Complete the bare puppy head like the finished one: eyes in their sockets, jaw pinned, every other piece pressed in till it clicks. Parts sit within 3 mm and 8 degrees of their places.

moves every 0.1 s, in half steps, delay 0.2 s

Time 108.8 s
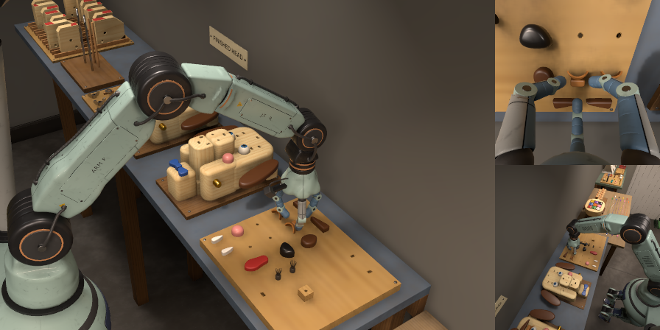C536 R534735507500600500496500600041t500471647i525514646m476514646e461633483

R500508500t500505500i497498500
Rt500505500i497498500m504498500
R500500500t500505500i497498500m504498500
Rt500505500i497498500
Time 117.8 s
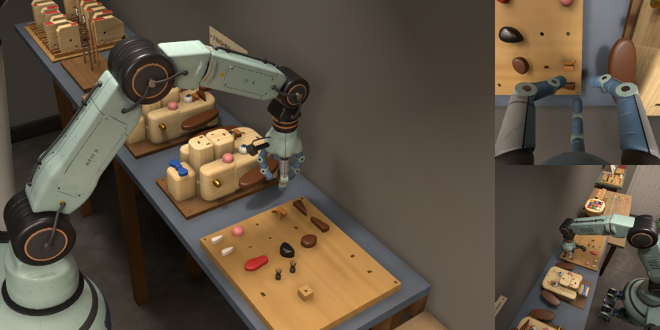C536 R525720523500600500496500600041t500471647i525514647m475514647e453628486

R501530497
R498514501
R498504501
hold
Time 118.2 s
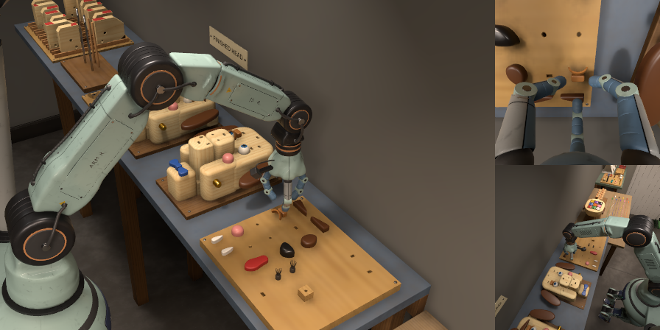C536 R527731520500600500496500600041t500471647i525514647m475514647e457630487

hold
R500510500
R500522500
R500530500
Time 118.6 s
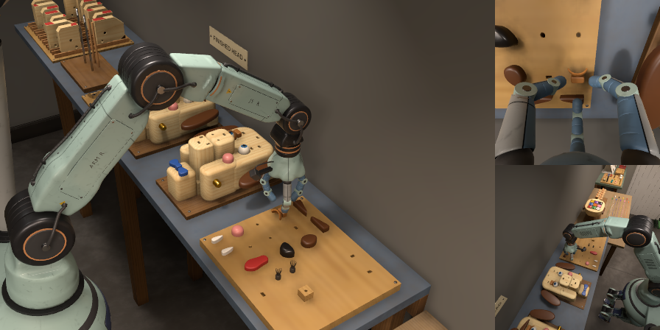C536 R527732520501600500496500600041t500471647i525514647m475514647e457631487

R500530500t500505500i495497500m504498500
R500522500
R500512500t500505500m504498500
R500506500t500505500i495497500m505498500
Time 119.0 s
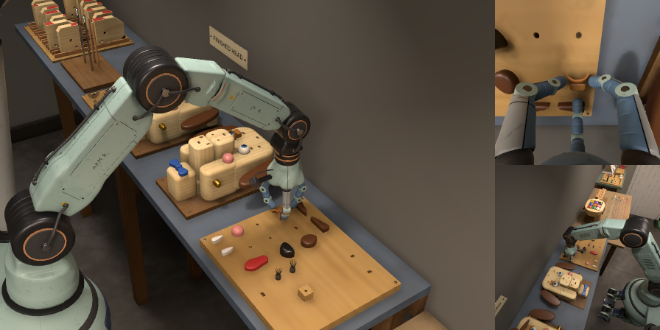C536 R527738520500600500496500600037t500474647i523513647m477513647e458633488

Rt500505500i495497500m504498500
Rt500505500i495497500m504497500
Rt500501500i499499500m504497500
Ri500499499m504497500
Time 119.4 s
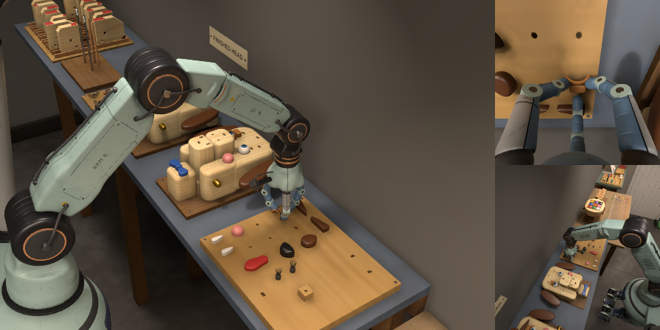C536 R527739520500600500496500600027t500479647i518511647m482511647e459633488

Rt500500499m505498500
R500502500m505497500
Rm505497500
R500502500m505497500
